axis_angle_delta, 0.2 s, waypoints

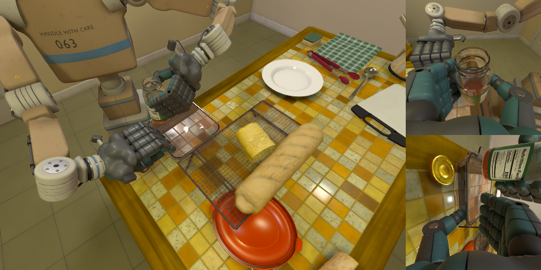R 563 183 82, -37 78 -50, -21 46 86, 31, tips 0 -30 181, 43 26 183, 14 26 183, -14 26 183, -43 26 183. L 422 220 156, 24 -86 -44, -96 -27 1, 67, tips 0 48 180, 43 -45 184, 14 -45 184, -14 -45 184, -43 -45 184. Camera 911 241 588, -56 14 -81, 30 95 -4

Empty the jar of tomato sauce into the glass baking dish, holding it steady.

right position: -0.7 0.6 -1.3; rotation: 0.22 -0.44 0.87 0.8; gripper: 3.1; thumb: 0.0 0.0 0.0; index: 0.0 0.0 0.0; middle: 0.0 0.0 0.0; ring: 0.0 0.0 0.0; little: 0.0 0.0 0.0
left position: 0.0 0.0 0.1; gripper: 5.2; thumb: 0.0 -1.9 -0.3; index: 0.0 0.9 -0.1; middle: 0.0 0.9 -0.1; ring: 0.0 0.9 -0.1; little: 0.0 0.9 -0.1
